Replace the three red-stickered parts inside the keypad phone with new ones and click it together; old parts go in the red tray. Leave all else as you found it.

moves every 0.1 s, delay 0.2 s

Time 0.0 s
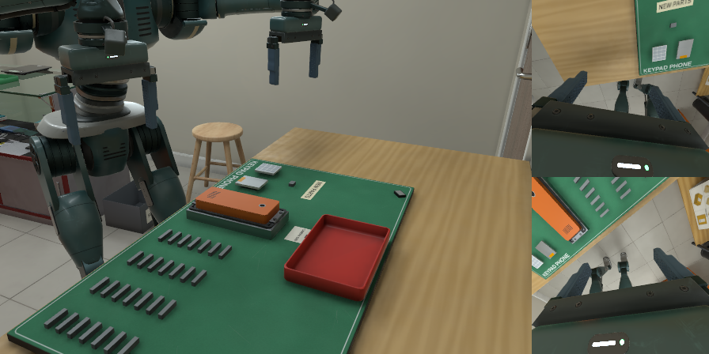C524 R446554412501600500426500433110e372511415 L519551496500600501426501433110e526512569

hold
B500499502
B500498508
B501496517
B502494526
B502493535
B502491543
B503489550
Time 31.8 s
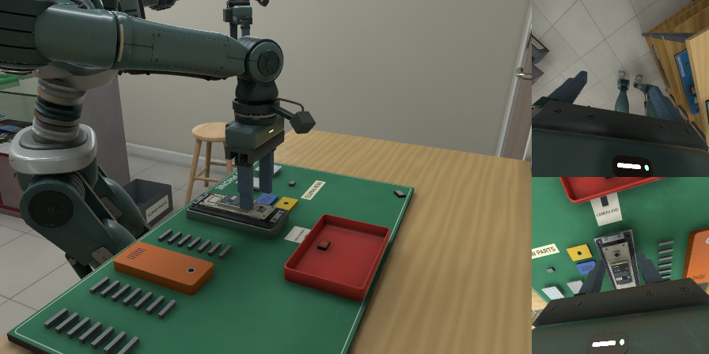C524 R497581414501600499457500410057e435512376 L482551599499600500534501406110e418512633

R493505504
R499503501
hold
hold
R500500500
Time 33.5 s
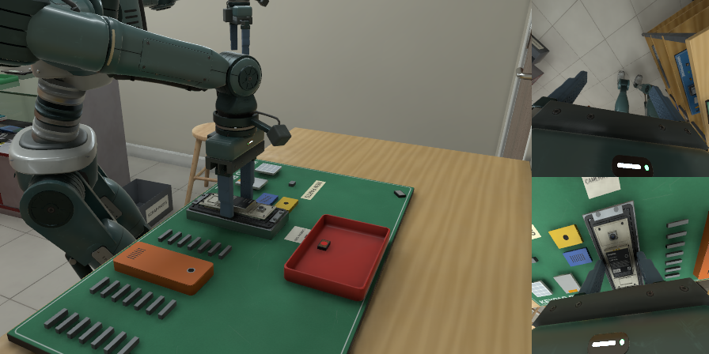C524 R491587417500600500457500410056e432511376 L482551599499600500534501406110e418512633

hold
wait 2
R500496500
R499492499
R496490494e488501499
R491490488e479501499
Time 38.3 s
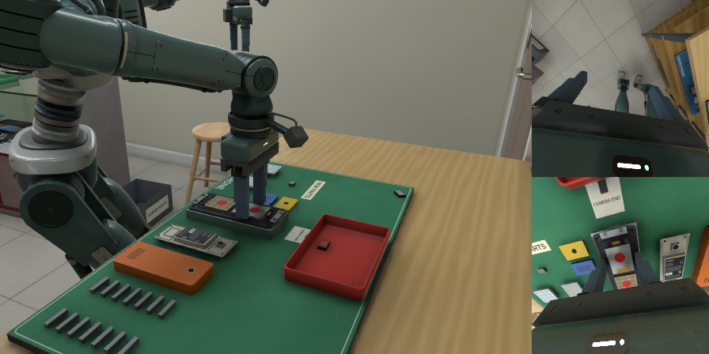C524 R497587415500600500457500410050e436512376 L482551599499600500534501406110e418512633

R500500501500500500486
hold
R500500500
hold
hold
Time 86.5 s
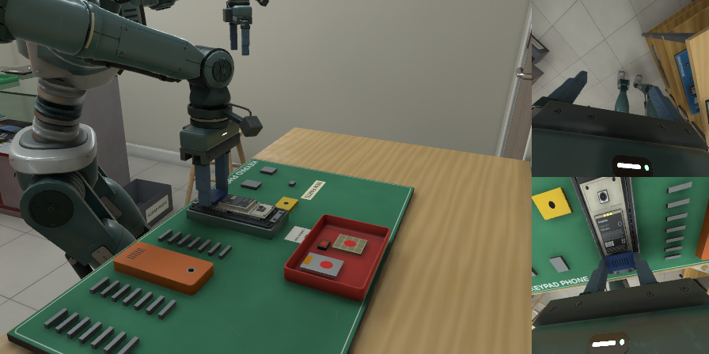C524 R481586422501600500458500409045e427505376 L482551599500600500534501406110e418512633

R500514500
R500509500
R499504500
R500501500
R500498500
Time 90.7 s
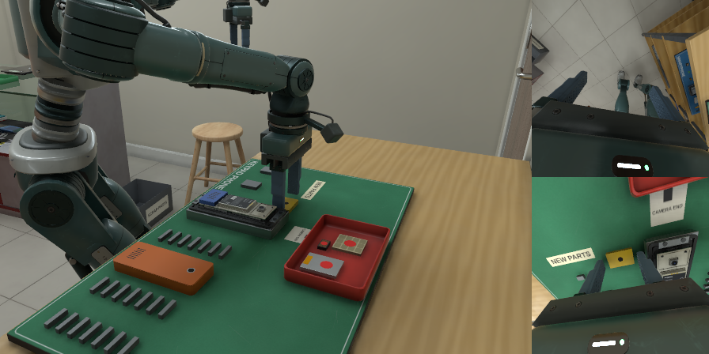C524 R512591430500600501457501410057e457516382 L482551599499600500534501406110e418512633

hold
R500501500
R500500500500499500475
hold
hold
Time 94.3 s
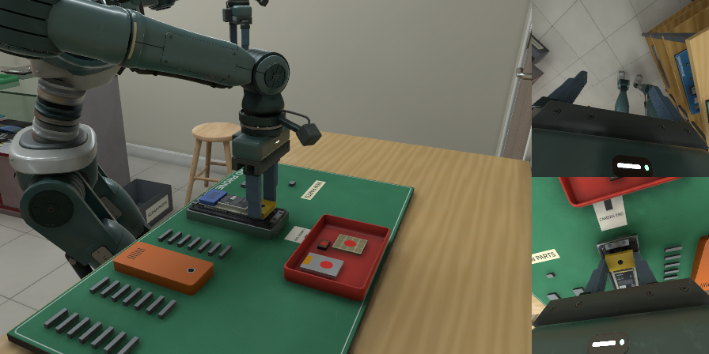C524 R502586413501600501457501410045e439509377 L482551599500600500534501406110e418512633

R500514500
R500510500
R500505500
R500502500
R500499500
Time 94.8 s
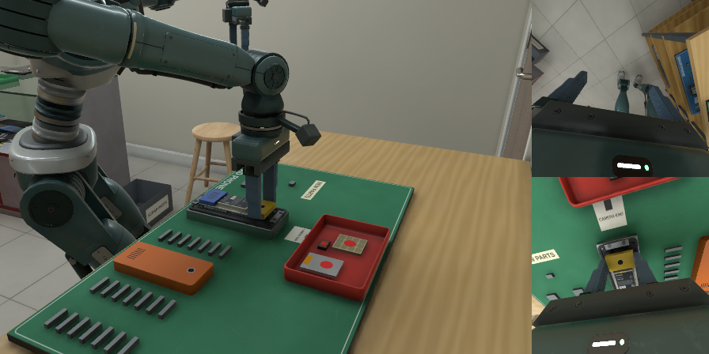C524 R502586413501600500457501410045e439509377 L482551599499600500534501406110e418512633

hold
R500499500
hold
R500499500500500501500
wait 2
R499499500500500501510
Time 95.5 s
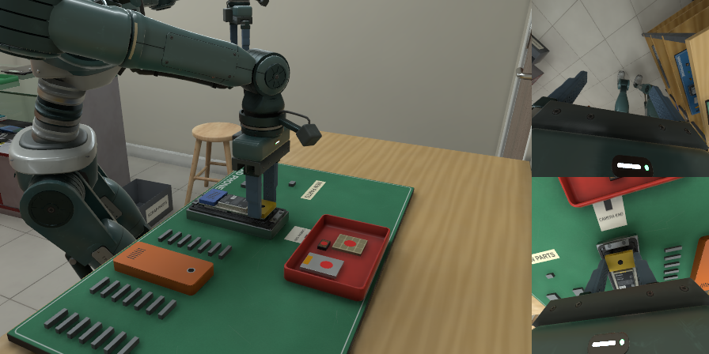C524 R502586413501600500457501410045e439509377 L482551599499600501534501406110e418512633

R499499500500500501509
hold
hold
R500498500
R500494500
R497491498500500500512
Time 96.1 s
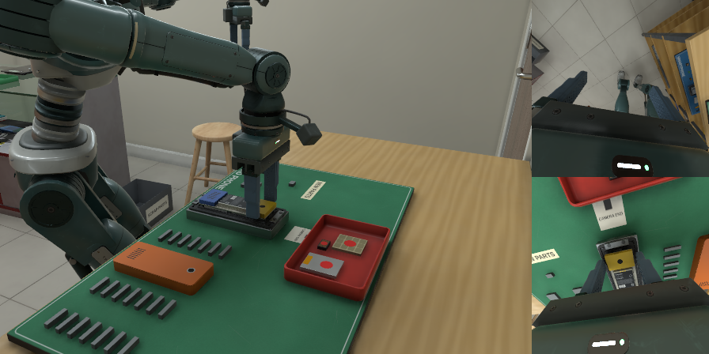C524 R502585413500600500457500410054e439509377 L482551599499600501534501406110e418512633

R492490493
R484492484
R473497475
R466500468e455488501
R463500466e452489504
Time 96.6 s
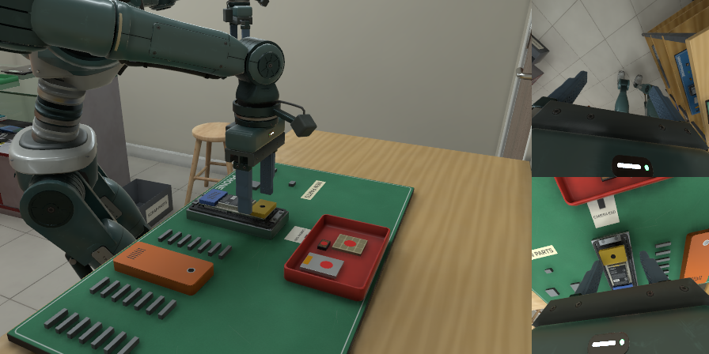C524 R498581409500600500457500410066e433507377 L482551599499600500534501406110e418512633

R463500465e453488507
R462500464e457489510
R464501466
R467504469
R475509476
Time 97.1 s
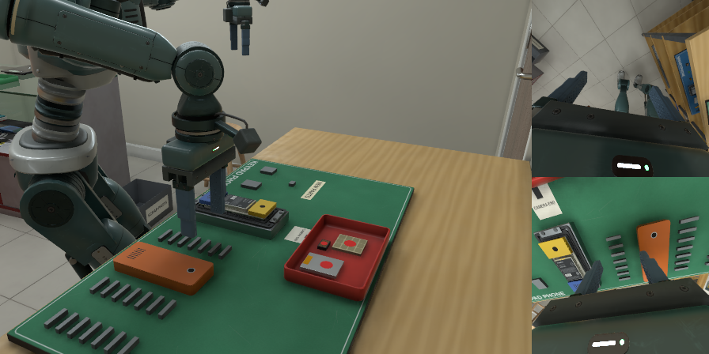C524 R479581391500600500457501409066e409501379 L482551599499600500534501406110e418512633

R486516487
R494516495
R499510499
R500504500
hold
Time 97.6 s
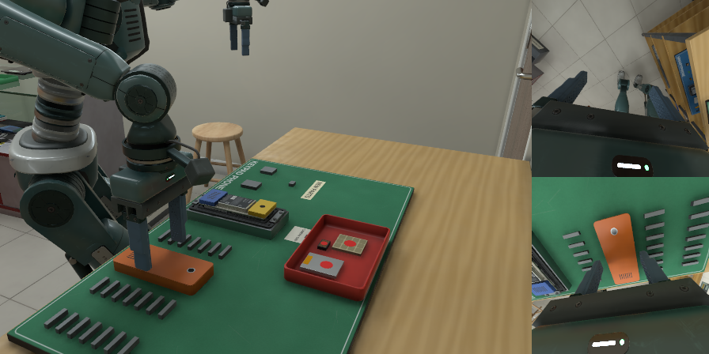C524 R468587380500600500457500410066e401499382 L482551599499600500534501406110e418512633

hold
hold
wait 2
R501505500
R501510499e502506498
R500511499
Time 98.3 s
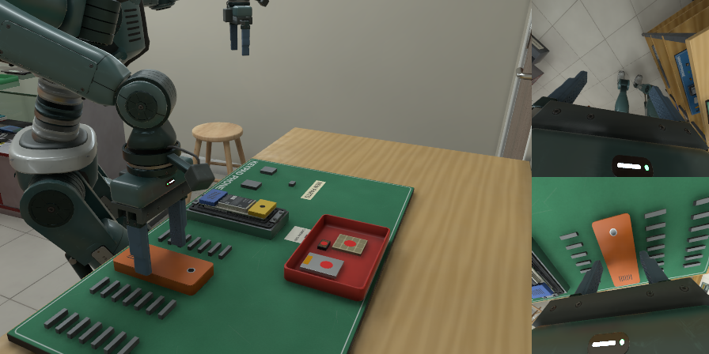C524 R468588380500600500457500410066e401499382 L482551599499600500534501406110e418512633

R500508500
R500504500
hold
hold
R500500500500500500476
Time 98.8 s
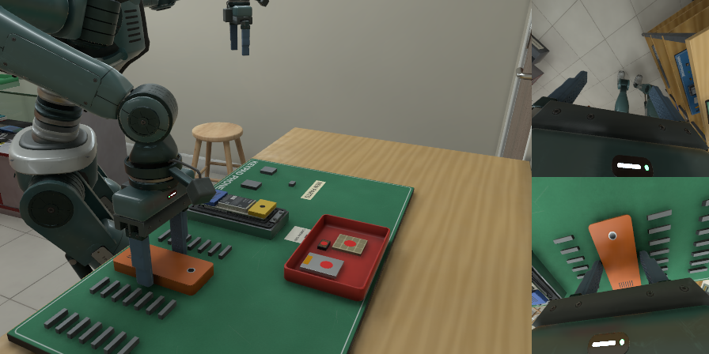C524 R468592380500600500457500410066e402501381 L482551599499600500534501406110e418512633

hold
hold
hold
hold
hold
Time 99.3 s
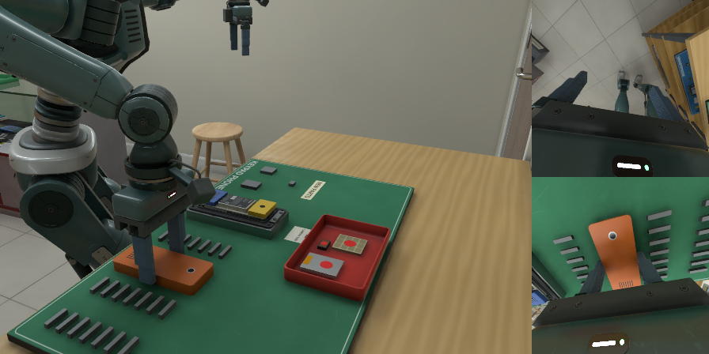C524 R468592380500600500457500410055e402501381 L482551599499600500534501406110e418512633

R500496500
R500491501
R501483502
R504476506
R510476516
R517480527e510502496
R524489536
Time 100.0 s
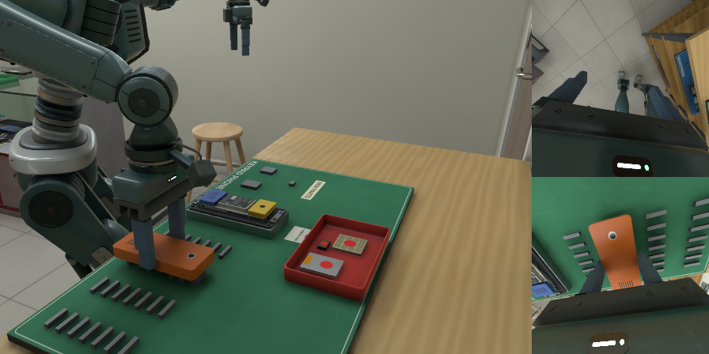C524 R469585381500600500457500410055e401499382 L482551599499600501534501406110e418512633

R527496541
R527500543
R527501542
R526501540
R523501537
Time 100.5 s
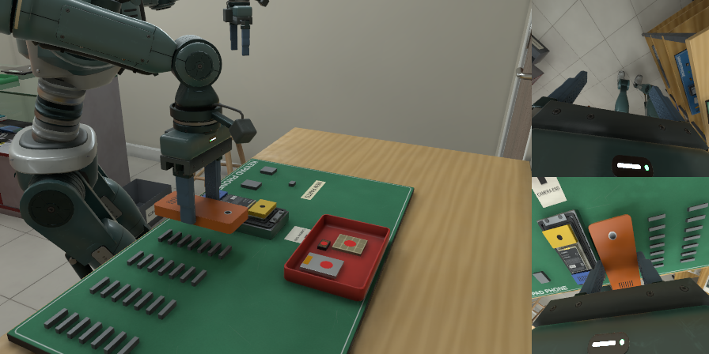C524 R481580400500600500457500410055e413500378 L482551599499600501534501406110e418512633

R517503527
R510505516
R505505507
R502504502
hold
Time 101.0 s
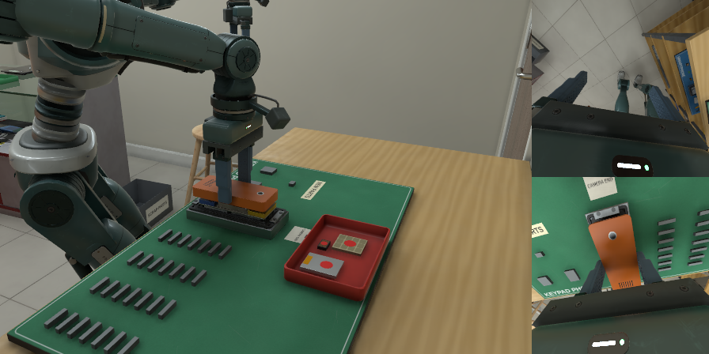C524 R491581417500600500457500410055e431505377 L482551599499600501534501406110e418512633

hold
hold
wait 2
R499503500
R499506500
R500508500e502504500
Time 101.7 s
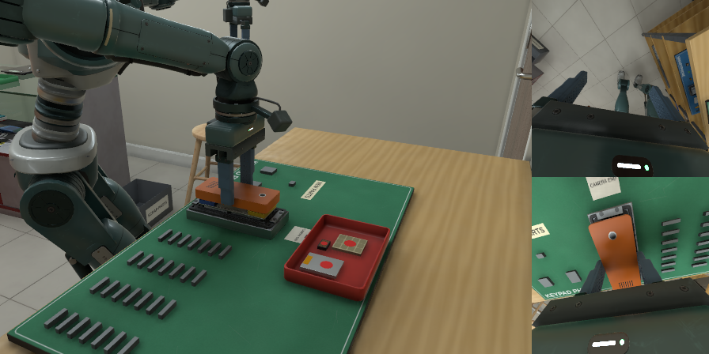C524 R492582417500600500457500410055e432506377 L482551599499600500534501406110e418512633

R500509500
R500511500
R500512500
R500512500
R500515500
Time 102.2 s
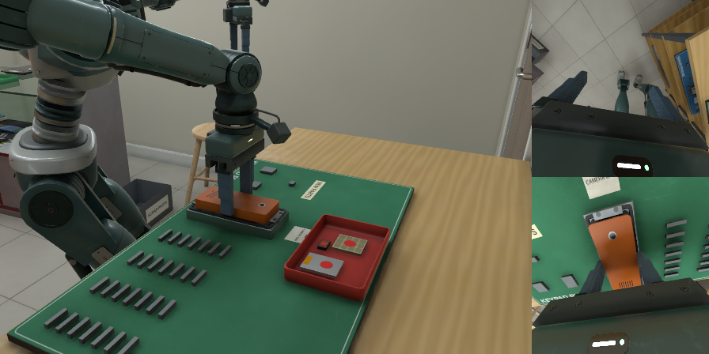C524 R491587417500600500457500410055e433507377 L482551599499600500534501406110e418512633

R500515500
R500514500
R500510500
R500505500
R500502500
R500499500
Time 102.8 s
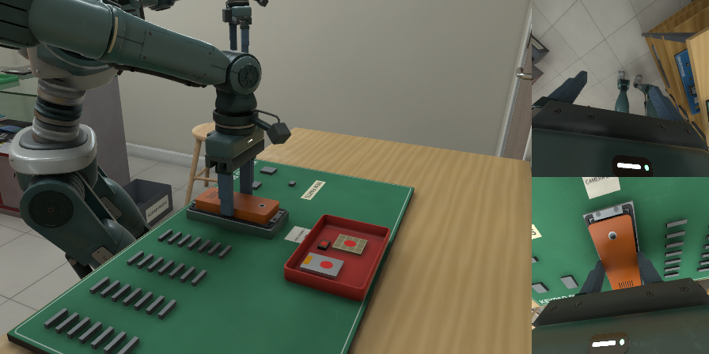C524 R491587417500600500457500410055e434507377 L482551599499600500534501406110e418512633

hold
R500499500
hold
hold
hold
R500499500500500500510
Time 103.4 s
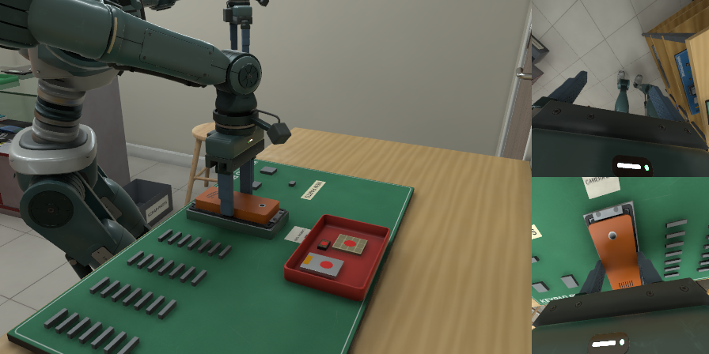C524 R491587417500600500457500410055e433506377 L482551599499600500534501406110e418512633

R500499500500500500509
hold
hold
R500493500500500500504
R500481500
R500468497
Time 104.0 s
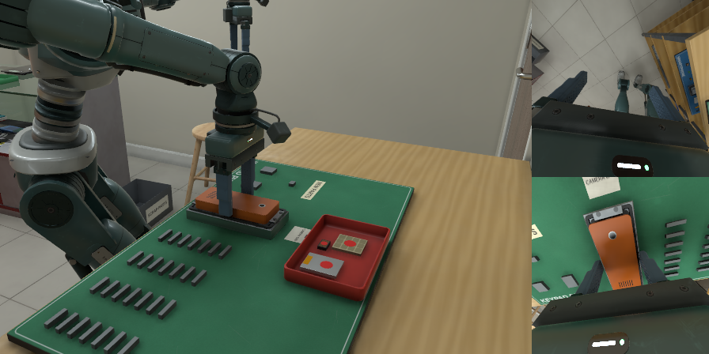C524 R491586417500600500457500410064e433506377 L482551599499600501534501406110e418512633

R499457490e481500499
R498453479500500500532
R497457468
R496462462
R497463460
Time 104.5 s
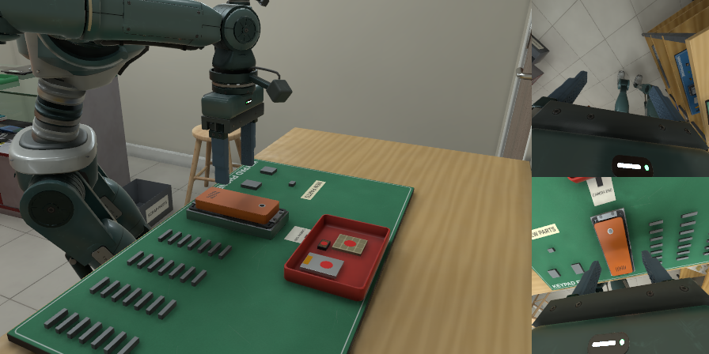C524 R491568413501600500457501409077e425505376 L482551599499600500534501406110e418512633

R497468465
R498477474e494500501
R499487484e498502500
R499494493
hold
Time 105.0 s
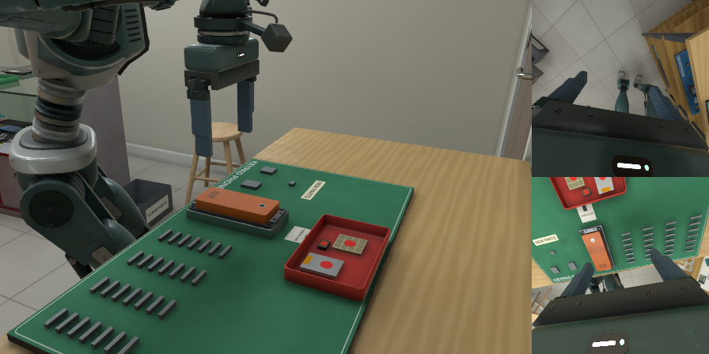C524 R489550395500600501458501409100e417504377 L482551599499600500534501406110e418512633

hold
hold
hold
hold
hold
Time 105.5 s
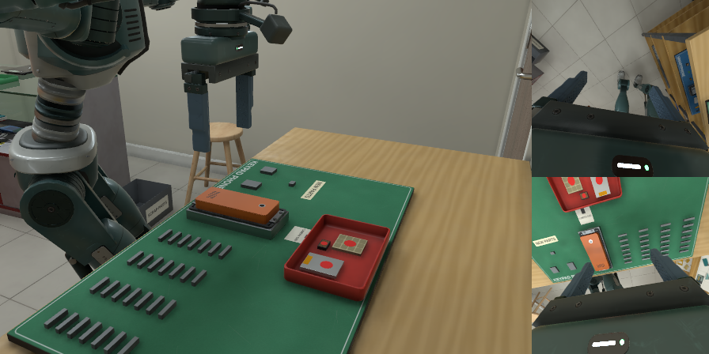C524 R489549393500600500458500409100e416504377 L482551599499600501534501406110e418512633

hold
hold
hold
hold
hold
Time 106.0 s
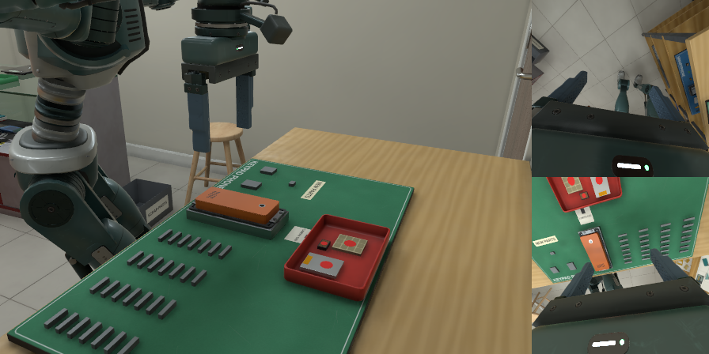C524 R489549393500600500458500409100e416504377 L482551599499600500534501406110e418512633

done
